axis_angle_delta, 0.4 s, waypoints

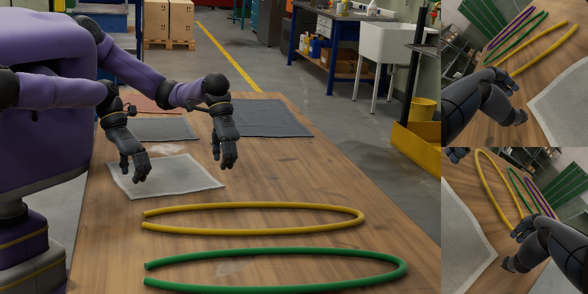R 468 56 75, -2 0 -100, 98 -19 -1, 42, tips 17 12 106, 26 69 106, 7 69 106. L 573 281 75, -2 1 -100, -88 47 2, 41, tips 17 -12 106, 26 -69 106, 7 -69 106. Camera 1350 -832 592, -54 77 -33, 81 59 6

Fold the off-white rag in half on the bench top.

right position: 0.2 2.8 -4.9; rotation: -0.13 0.12 0.99 0.5; gripper: 4.2; thumb: 0.0 0.0 0.0; index: 0.0 0.0 0.0; middle: 0.0 0.0 0.0
left position: -0.7 -2.5 -4.9; rotation: 0.44 0.38 -0.81 0.1; gripper: 4.2; thumb: 0.0 0.0 0.0; index: 0.0 0.0 0.0; middle: 0.0 0.0 0.0
